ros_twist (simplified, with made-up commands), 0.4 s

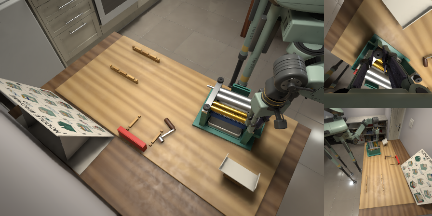R 550 -179 162, 0 0 -100, 32 -95 0, 23. Base. Camera 950 -389 795, -53 -14 -83, -21 98 -3

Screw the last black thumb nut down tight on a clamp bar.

twist: {linear: {x: 0.002, y: -0.003, z: 0.000}, angular: {x: -0.02, y: 0.00, z: -2.22}}
gripper: {position: 0.000}
cmd_vel: {linear: {x: 0.000, y: 0.001}, angular: {z: 0.002}}
